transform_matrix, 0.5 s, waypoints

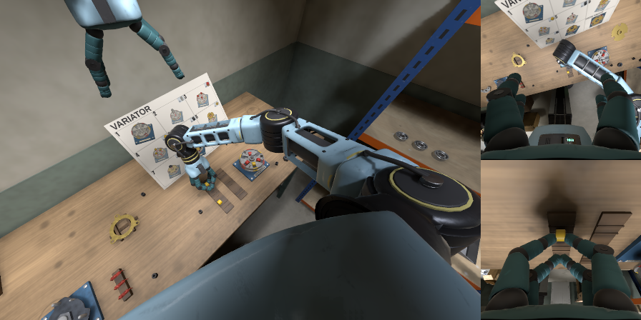R 414 -42 38, -40 -12 -91, 31 -95 -1, 9, tips 19 -13 130, 19 12 131, -19 4 131, -19 -7 131. L 473 -3 454, 0 0 -100, 0 -100 0, 112, tips 19 66 131, 19 -66 131, -19 -66 131, -19 66 131. Base. Camera 118 -32 620, 49 -25 -83, -45 -89 0
right matrix: 0.864 0.311 -0.396 0.414 0.285 -0.950 -0.124 -0.042 -0.415 -0.006 -0.910 0.038; gripper: 0.009; thumb: 0.019 -0.013 0.130; index: 0.019 0.012 0.131; middle: -0.019 0.004 0.131; ring: -0.019 -0.007 0.131
left matrix: 1.000 0.000 -0.002 0.473 0.000 -1.000 0.001 -0.003 -0.002 -0.001 -1.000 0.454; gripper: 0.112; thumb: 0.019 0.066 0.131; index: 0.019 -0.066 0.131; middle: -0.019 -0.066 0.131; ring: -0.019 0.066 0.131
base: 0.000 0.000 0.000

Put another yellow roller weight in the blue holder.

right matrix: 0.749 0.568 -0.341 0.421 0.517 -0.823 -0.235 -0.087 -0.414 -0.001 -0.910 0.122; gripper: 0.000; thumb: 0.019 -0.006 0.128; index: 0.019 0.000 0.126; middle: -0.019 -0.007 0.124; ring: -0.019 0.004 0.125
left matrix: 1.000 0.000 -0.001 0.472 0.000 -1.000 0.002 -0.003 -0.001 -0.002 -1.000 0.454
